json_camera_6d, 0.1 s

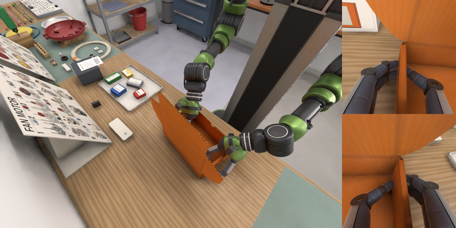R -1 49 659, -61 65 44, -57 -75 32, 12, tips 0 -18 142, 12 12 146, -12 9 145. L 132 197 552, -63 74 22, -59 -65 47, 5, tips 0 14 143, 12 -8 146, -12 -8 146. Base. Camera 1391, 1 -59 -80
{"right": {"position": [-0.001, 0.049, 0.659], "rotation": [-0.546, 0.056, -0.836, -0.572, -0.754, 0.323], "gripper": 0.012, "thumb": [0.000, -0.018, 0.142], "index": [0.012, 0.012, 0.146], "middle": [-0.012, 0.009, 0.145]}, "left": {"position": [0.132, 0.197, 0.552], "rotation": [-0.494, -0.167, -0.853, -0.595, -0.651, 0.472], "gripper": 0.005, "thumb": [0.000, 0.014, 0.143], "index": [0.012, -0.008, 0.146], "middle": [-0.012, -0.008, 0.146]}, "base": [0.000, 0.000, 0.000]}

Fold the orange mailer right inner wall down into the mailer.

{"right": {"position": [-0.001, 0.050, 0.659], "rotation": [-0.549, 0.056, -0.834, -0.576, -0.749, 0.329], "gripper": 0.000, "thumb": [0.000, -0.006, 0.138], "index": [0.012, -0.010, 0.136], "middle": [-0.012, -0.008, 0.138]}, "left": {"position": [0.130, 0.198, 0.558], "rotation": [-0.465, -0.201, -0.862, -0.598, -0.647, 0.473], "gripper": 0.000, "thumb": [0.000, 0.008, 0.140], "index": [0.012, 0.000, 0.142], "middle": [-0.012, 0.000, 0.143]}, "base": [0.000, 0.000, 0.000]}
